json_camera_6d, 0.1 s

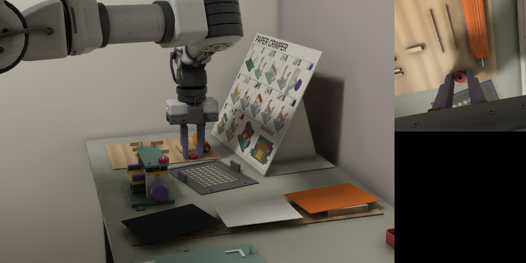R -10 46 1502, 2 96 27, 97 -8 22, 24. Base. Camera 1191, -3 -96 -27
{"arm": {"position": [-0.010, 0.046, 1.502], "rotation": [-0.229, -0.260, 0.938, 0.973, -0.077, 0.216], "gripper": 0.024}, "base": [0.000, 0.000, 0.000]}

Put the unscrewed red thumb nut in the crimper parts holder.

{"arm": {"position": [-0.010, 0.046, 1.502], "rotation": [-0.229, -0.260, 0.938, 0.973, -0.077, 0.216], "gripper": 0.034}, "base": [0.000, 0.000, 0.000]}
